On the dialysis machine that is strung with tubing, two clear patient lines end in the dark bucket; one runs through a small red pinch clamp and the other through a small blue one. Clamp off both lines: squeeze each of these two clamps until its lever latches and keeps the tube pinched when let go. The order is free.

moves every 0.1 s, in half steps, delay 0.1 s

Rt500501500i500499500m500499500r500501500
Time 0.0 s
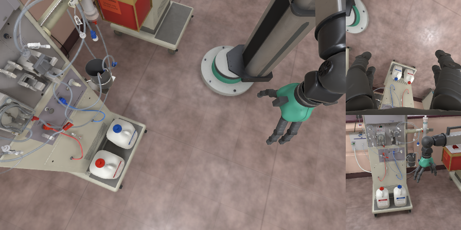C571 R578631296500600500504500400126t518426647i518574647m482574647r482426647e584570321

R491500509500502500500t500509500i500491500m500491500r500509500
R481500521497504500500t500512500i500488500m500488500r500512500
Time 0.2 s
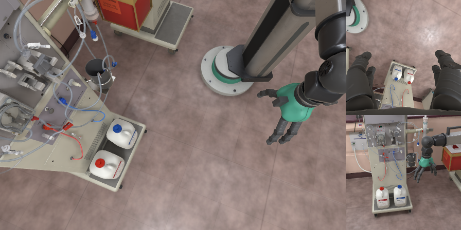C571 R578631296500600500504500400126t518427647i518573647m482573647r482427647e584570321

R465500539497510500500t500511500i500489500m500489500r500511500
R449500555496514499500t500507499i500490499m500490499r500510499
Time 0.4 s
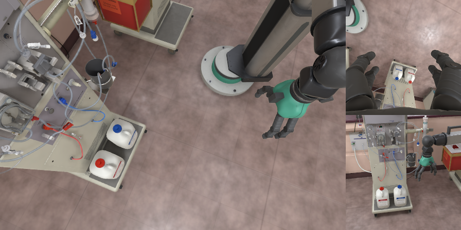C571 R575631299500600499502499400111t518437647i518563647m482563647r482437647e582570323

R438500564494518501500t500506500i500489500m500489500r500511500
R432500569492524501500t500505500i500489500m500489500r500511500
